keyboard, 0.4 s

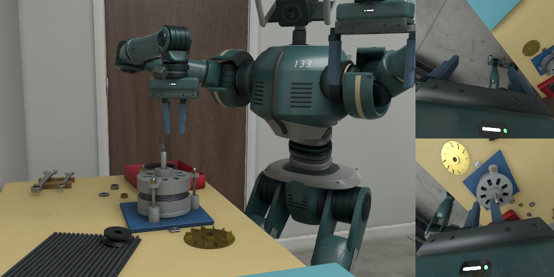R -78 157 1065, -1 100 -1, -100 0 9, 23. L 266 26 748, 0 100 0, -78 0 62, 110. Base. Camera 381, 0 17 99, 100 -1 0

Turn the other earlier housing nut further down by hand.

R> d35 f25 w38 q37
